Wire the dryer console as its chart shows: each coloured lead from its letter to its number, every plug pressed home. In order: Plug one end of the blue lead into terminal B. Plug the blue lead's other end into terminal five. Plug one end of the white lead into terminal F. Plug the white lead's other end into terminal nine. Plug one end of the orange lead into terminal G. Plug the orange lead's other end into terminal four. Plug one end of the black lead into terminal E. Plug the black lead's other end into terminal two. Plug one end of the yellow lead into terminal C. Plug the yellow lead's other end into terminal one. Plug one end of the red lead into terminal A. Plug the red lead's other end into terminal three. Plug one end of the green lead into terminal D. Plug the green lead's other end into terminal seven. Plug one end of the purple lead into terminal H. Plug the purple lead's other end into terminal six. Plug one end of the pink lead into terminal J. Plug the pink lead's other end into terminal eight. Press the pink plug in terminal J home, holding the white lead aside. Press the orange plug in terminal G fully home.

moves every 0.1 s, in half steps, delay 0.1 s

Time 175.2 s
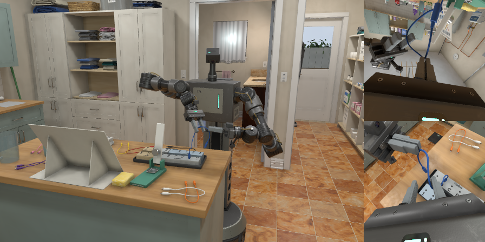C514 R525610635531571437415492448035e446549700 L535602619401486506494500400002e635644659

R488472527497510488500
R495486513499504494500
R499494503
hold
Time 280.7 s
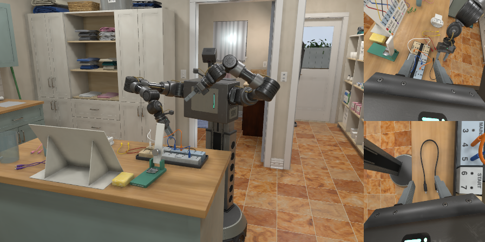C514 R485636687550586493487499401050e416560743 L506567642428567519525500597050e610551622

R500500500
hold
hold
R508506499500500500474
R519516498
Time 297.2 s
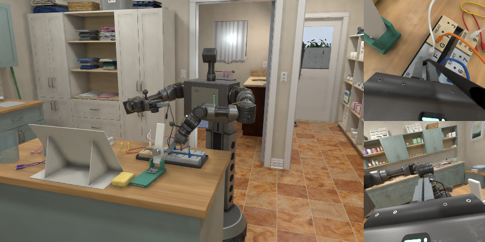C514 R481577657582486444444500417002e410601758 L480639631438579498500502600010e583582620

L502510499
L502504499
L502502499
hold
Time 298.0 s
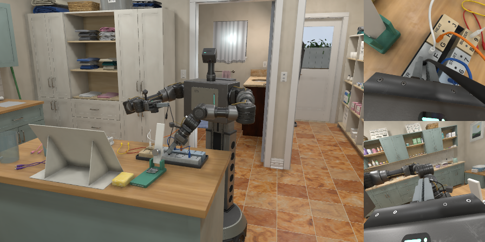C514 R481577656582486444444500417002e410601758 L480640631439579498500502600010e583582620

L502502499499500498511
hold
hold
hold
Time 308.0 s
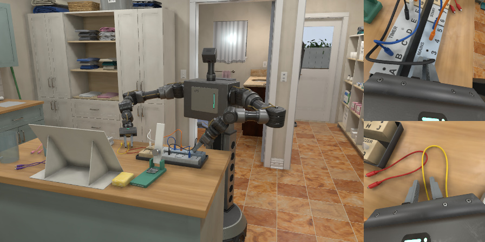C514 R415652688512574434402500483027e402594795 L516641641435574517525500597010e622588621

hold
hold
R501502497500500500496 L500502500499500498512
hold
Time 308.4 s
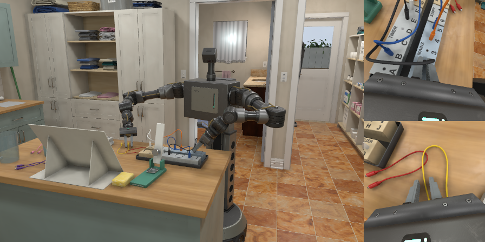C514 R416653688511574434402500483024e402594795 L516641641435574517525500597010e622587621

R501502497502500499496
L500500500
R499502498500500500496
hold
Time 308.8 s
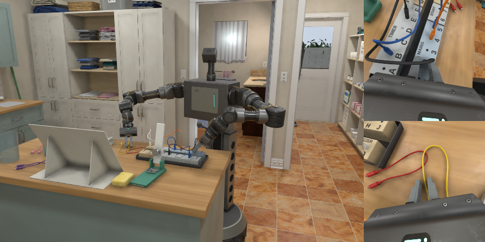C514 R416653687511575435401500483016e402593794 L516641641435575516525500597022e622587621

R500502500500500500497
hold
R500502500500500500497
hold
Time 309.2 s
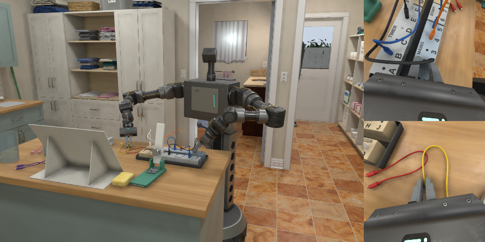C514 R416653687511575434402500483009e402593794 L516641641435575516525500597022e622587621

R500502500500500500497
hold
hold
hold
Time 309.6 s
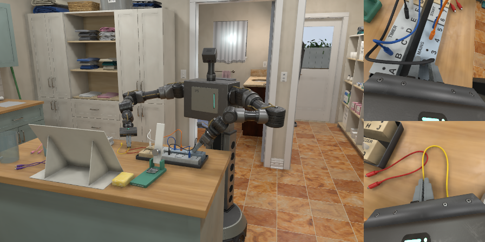C514 R416653687511574434402500483002e402593794 L516641641435575516525500597022e622587621

R500496500 L500498500
R500486500500500500505 L502494499
R496458502497498499500 L504478498
R494430507493496499500 L508462499
R486408517483490496505 L516438497
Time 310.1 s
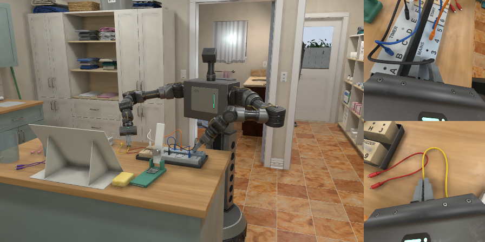C514 R415649687512574434402500482002e402592795 L516639641435575516525500597022e622586621

R477394527475484493500 L524418494
R469390540466478491500 L530404494
R462386547459474487500e512474582 L532396493
R459388551456472484500 L525390493501498502500
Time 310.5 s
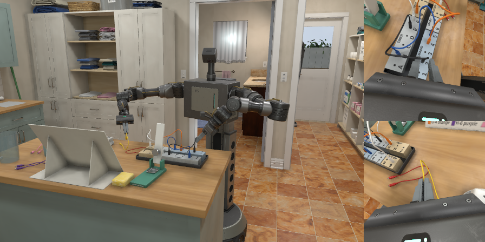C514 R411628693522562424404500472003e403586807 L521624640435574516525500597022e627578622

R460386553457472482500 L518384492502496504500e522438510
R460390553459472481500 L508382494502494505500
R461392552461474480500 L500380496503492507500
R464406546465476480500 L495380498503490507500
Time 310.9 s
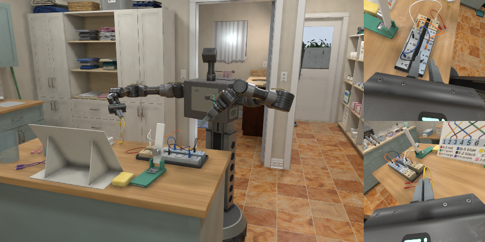C514 R403604704544533416411500454003e405583820 L525600638433573515522500598022e631566624

R471424539472480482500 L495380498501490508500
R482452523484486488500 L495396498501492508500
R492474512491494493500 L495416498501494506500
R499488503 L497446499502496504500
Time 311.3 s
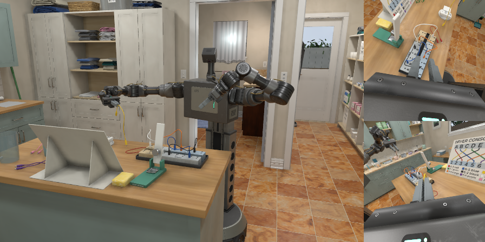C514 R396588712558511419419500442003e406583820 L524575638428568511515500599022e630556625

L499472498501496502500
L499490498
hold
L500500500
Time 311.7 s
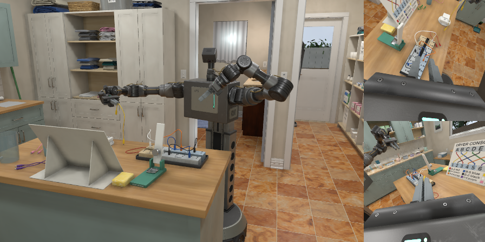C514 R396587712559509419419500441003e406583820 L524568638426567509512500599022e628552626

R500500500500498500500
hold
R500500500
hold
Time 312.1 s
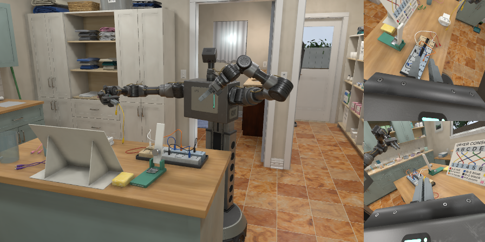C514 R396587712559509420420500440003e405583820 L524568638426567509512500599022e628552626

hold
R500498500 L501500502501500502532
R500494500
R500488500 L501500502
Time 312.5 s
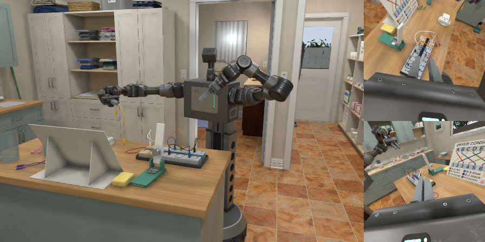C514 R396587712559509420420500440003e405583819 L524568638426567509512500599022e628552626

R500482500
R500476500
R500470500
R502464499
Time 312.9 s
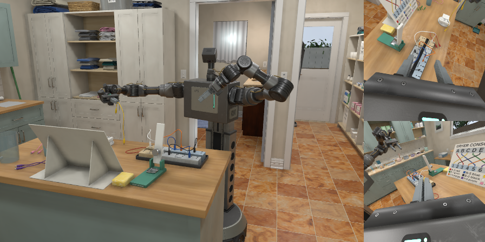C514 R396584712559509420420500440003e405582819 L524568638426566510512500599054e628552626

R502458499
R505446498
R510438493
R519430488499498498500
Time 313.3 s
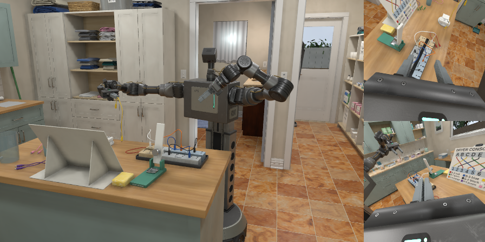C514 R396575712559509420420500440003e405579818 L524568638426566510512500599054e628552626

R523422483
R530414478497496499500
R538408472e494470472
R547404467497496499500e496466465
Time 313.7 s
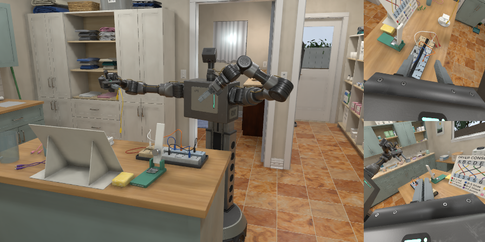C514 R401559709561508421421500439003e404575814 L524568638426566510512500599054e628552626

R556400463497494499500
R566406456497492497500
R575414448497490497500
R583422440496488495500
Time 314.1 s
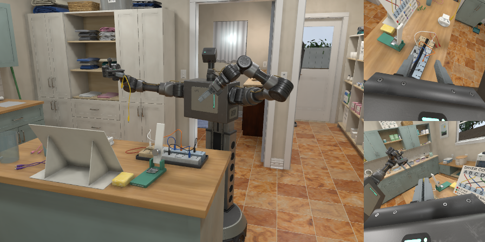C514 R412539701564506423423500436003e402568805 L524568638426566509512500599054e628552626

R588432437494488496500
R598444433493488494500
R601456432493486494500
R603470427495484493500e507496412
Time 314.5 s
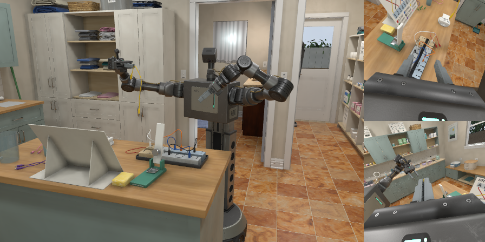C514 R431524688571502429429500429003e402564788 L524568638426567509512500599054e628552626

R610482422495484493500e514496407
R615490419495484493500
R616496421494484492500
R612498423494484492500
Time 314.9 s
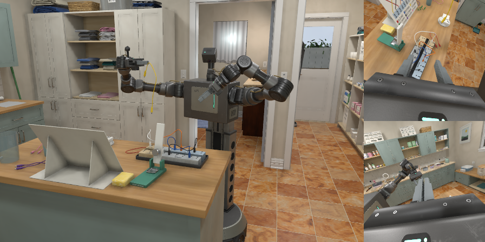C514 R454519672579496438438500421003e405563768 L524568638426567509512500599054e628552626

R609498424495486493500
R600498430496488495500
R591498438496488495500
R576498449496490495500
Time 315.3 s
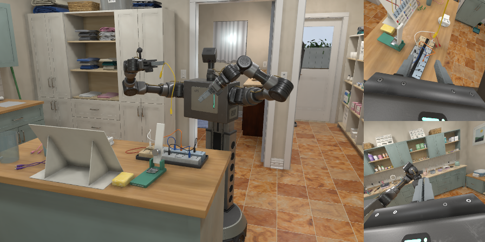C514 R478519656585490448448500415003e413565746 L524568638426567510512500599054e628552626

R566498456498492496500e534496448
R550498465498496496500
R540498472499496498500
R526498480499498498500
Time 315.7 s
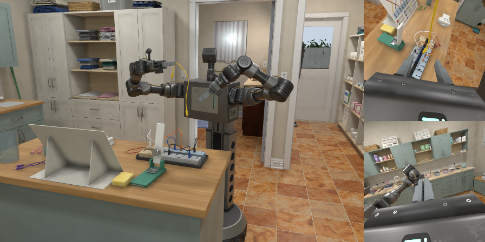C514 R492519646588487453453500412003e421564734 L524568638426566510512500599054e628552626

R517500488
hold
R500500500
hold
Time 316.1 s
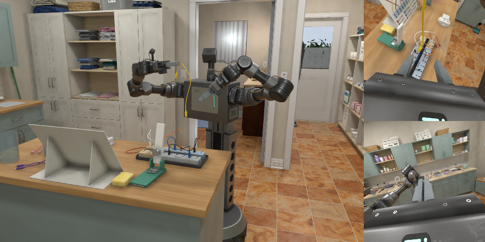C514 R496519643588486454454500411003e424564731 L524568638426566510512500599054e628552626

hold
hold
hold
hold
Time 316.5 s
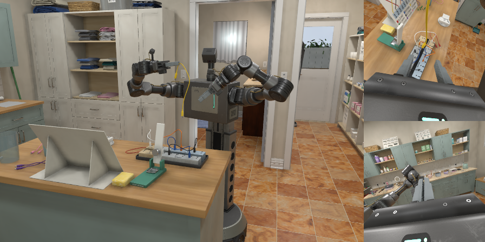C514 R496519643588486454454500411003e424564731 L524568638426566510512500599054e628552626

hold
hold
hold
hold
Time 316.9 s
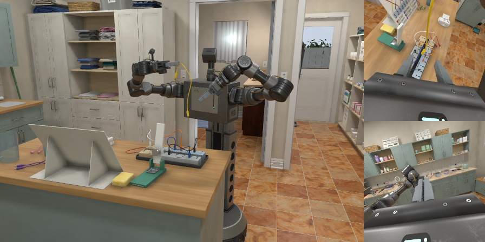C514 R496519643588486454454500411003e424564731 L524568638426566510512500599054e628552626

hold
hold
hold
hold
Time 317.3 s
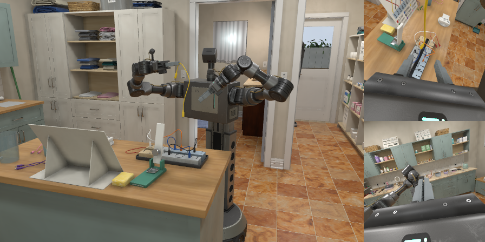C514 R496519643588486454454500411003e424564731 L524568638426566510512500599054e628552626

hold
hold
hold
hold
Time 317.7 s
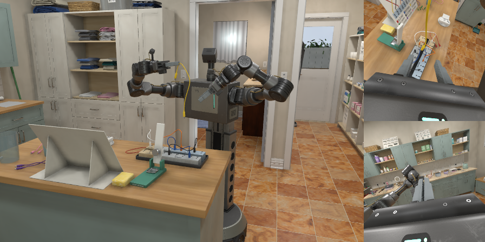C514 R496519643588486454454500411003e424564731 L524568638426566510512500599054e628552626

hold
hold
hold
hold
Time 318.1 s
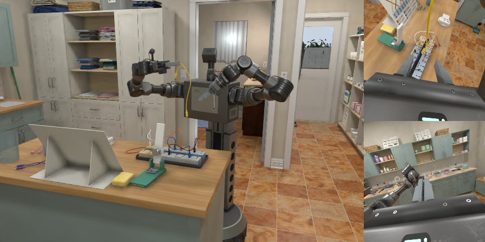C514 R496519643588486454454500411003e424564731 L524568638426566510512500599054e628552626

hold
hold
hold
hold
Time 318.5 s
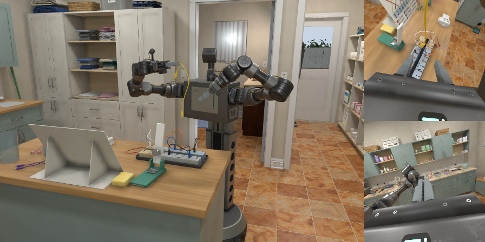C514 R496519643588486454454500411003e424564731 L524568638426566510512500599054e628552626

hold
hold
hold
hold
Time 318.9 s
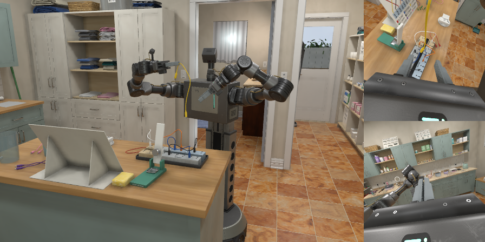C514 R496519643588486454454500411003e424564731 L524568638426566510512500599054e628552626

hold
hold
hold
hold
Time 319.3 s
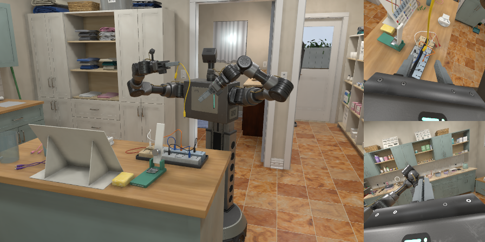C514 R496519643588486454454500411003e424564731 L524568638426566510512500599054e628552626

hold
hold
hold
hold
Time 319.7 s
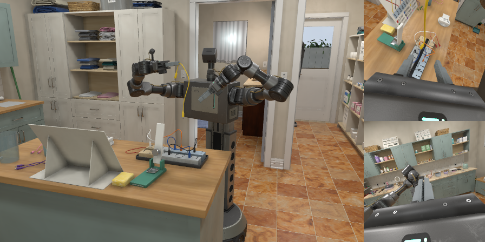C514 R496519643588486454454500411003e424564731 L524568638426566510512500599054e628552626

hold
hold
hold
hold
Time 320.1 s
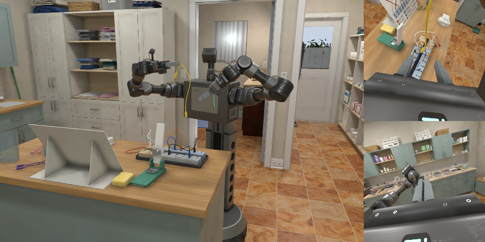C514 R496519643588486454454500411003e424564731 L524568638426566510512500599054e628552626

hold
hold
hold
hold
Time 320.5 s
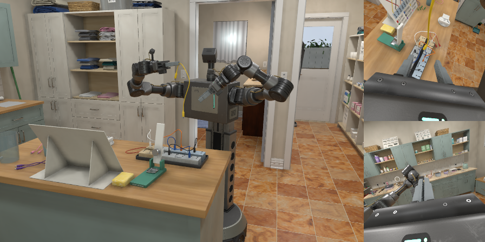C514 R496519643588486454454500411003e424564731 L524568638426566510512500599054e628552626

L494508501497500497500
L484520503491500495500e484488498
L466542508483500492500
L452560510477498488500
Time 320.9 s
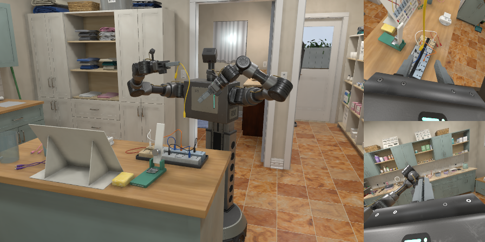C514 R496519643588486454454500411003e424564731 L522570638427568508512502599054e627551626

L441568510476498484500
R498500501 L438564507478498485500e420470496
L443554503487500490500e430478500
L452536501493500494500e446492497
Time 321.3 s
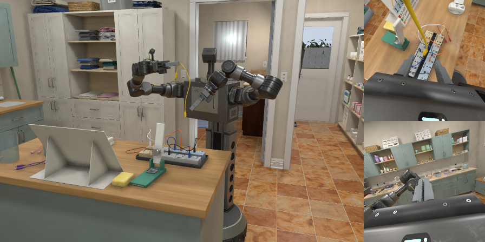C514 R496519643588486454454500411003e424564731 L511583640434575496513516598054e612548623

L469520498
L481510497
hold
L498500501
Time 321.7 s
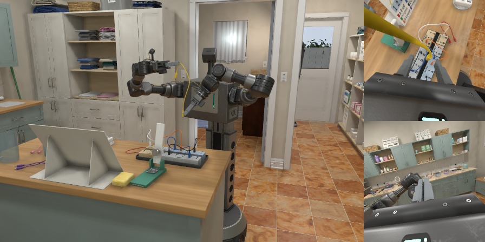C514 R496519643588486454454500411003e424564731 L503588639436577494513519597054e603547623

hold
hold
hold
hold
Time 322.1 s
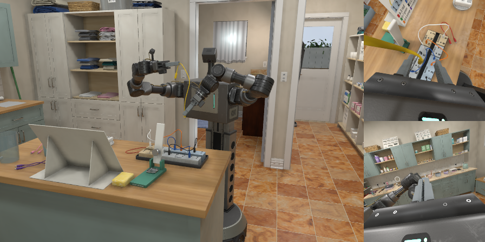C514 R496519644588486454454500411003e424564731 L503588639436577494513519597054e603547623

hold
hold
hold
hold
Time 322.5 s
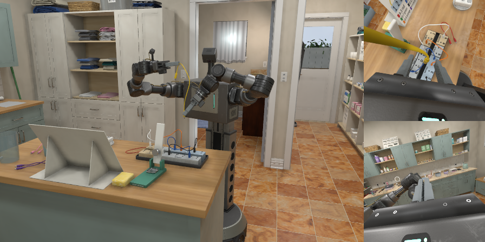C514 R496519643588486454454500411003e424564731 L503588639436577494513519597054e603547623

hold
hold
hold
hold
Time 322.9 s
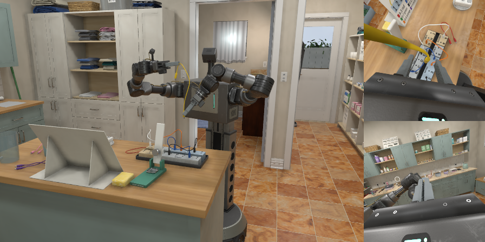C514 R496519643588486454454500411003e424564731 L503588639436577494513519597054e603547623

hold
hold
hold
hold
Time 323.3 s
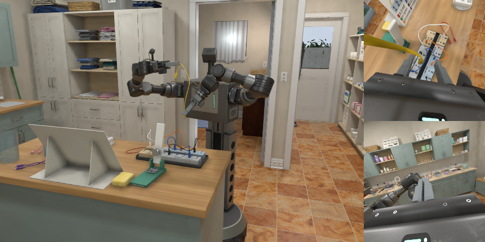C514 R496519643588486454454500411003e424564731 L503588639436577494513519597054e603547623

hold
hold
hold
L500500500500500500460
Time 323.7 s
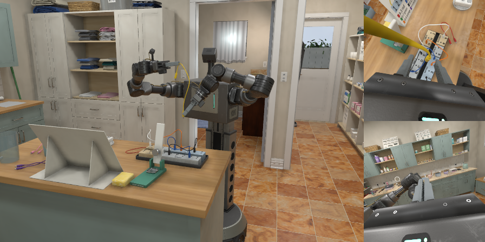C514 R496519643588486454454500411003e424564731 L503588639436577494513519597054e603547623

L500500500500500500460
L500500500500500500460
L501500502500500500460
hold
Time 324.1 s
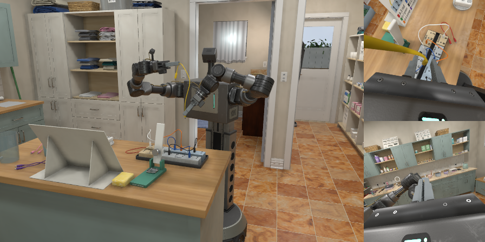C514 R496519643588486454454500411003e424564731 L503588639436577494513519597025e603547623

hold
hold
hold
L499500498
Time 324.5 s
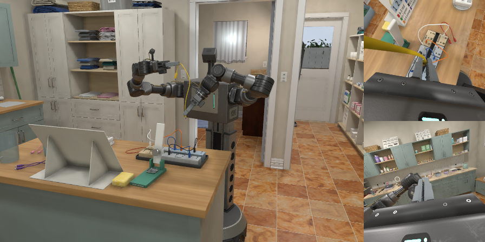C514 R496519643588486454454500411003e424564731 L503589640436577494513519597010e603547623

R501504502 L502502495501500502500
R501514502 L508506488503502503500
R502534504 L519514470510506502500
R503556507 L532524449515510504500
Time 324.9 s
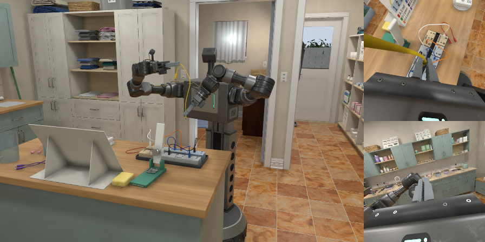C514 R496520644588486454454500411003e423565731 L504589638435576495513518597010e605549622

R501578508 L540538432519514505500
R502594510 L540548428521516504500
R503600512 L524560444519512503500
R502602514500498500500e487568525 L501570467512508502500
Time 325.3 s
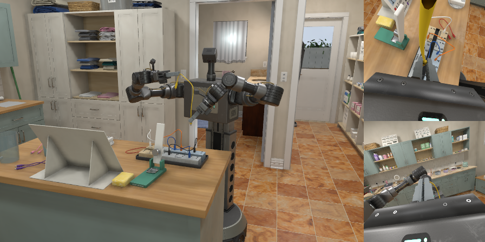C514 R496535645588486454454500411003e420576734 L511596626434574511522506597010e617560621

R500598515e489560524 L478576490504504500500
R500600515e491562526 L465582504
R502602514e494564527 L459588511
R503596512e496556526 L459586511
